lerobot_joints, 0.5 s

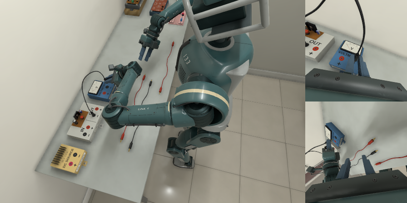R joints 58 74 -70 133 -97 47 -85, 373 -154 153, 27 59 -76, -54 -56 -63, 36. L joints 74 12 -101 97 -163 88 -74, 545 5 105, 83 10 -55, 15 -99 4, 12. Torso joints 451. Base. Camera 97 526 909, 17 -48 -86, -97 -26 -5
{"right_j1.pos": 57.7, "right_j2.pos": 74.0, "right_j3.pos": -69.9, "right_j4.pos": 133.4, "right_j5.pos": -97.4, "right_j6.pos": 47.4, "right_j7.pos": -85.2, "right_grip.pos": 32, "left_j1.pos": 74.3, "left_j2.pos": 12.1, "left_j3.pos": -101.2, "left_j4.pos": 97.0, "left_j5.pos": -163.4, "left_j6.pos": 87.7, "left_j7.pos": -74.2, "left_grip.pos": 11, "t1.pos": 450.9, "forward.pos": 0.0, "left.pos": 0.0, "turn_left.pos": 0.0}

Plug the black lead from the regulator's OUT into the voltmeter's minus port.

{"right_j1.pos": 57.6, "right_j2.pos": 73.9, "right_j3.pos": -70.0, "right_j4.pos": 133.3, "right_j5.pos": -97.5, "right_j6.pos": 47.3, "right_j7.pos": -85.3, "right_grip.pos": 32, "left_j1.pos": 76.3, "left_j2.pos": 9.6, "left_j3.pos": -105.8, "left_j4.pos": 93.3, "left_j5.pos": -161.6, "left_j6.pos": 87.4, "left_j7.pos": -73.0, "left_grip.pos": 0, "t1.pos": 451.1, "forward.pos": -0.1, "left.pos": -0.1, "turn_left.pos": 0.0}
